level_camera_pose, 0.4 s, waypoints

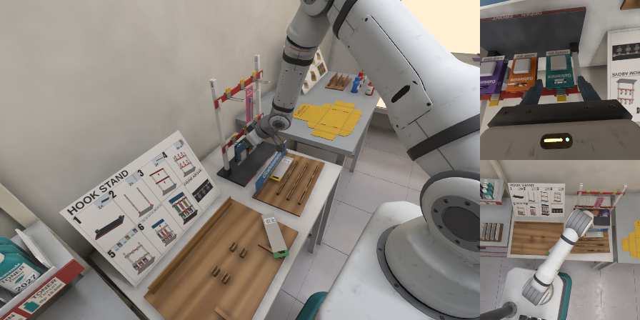R -25 529 722, -56 73 39, -57 0 -82, 70. Base. Camera 1415, -5 64 76, 100 8 0
R494632430444573539443500418070 B500500500

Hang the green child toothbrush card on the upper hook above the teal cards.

R499628427
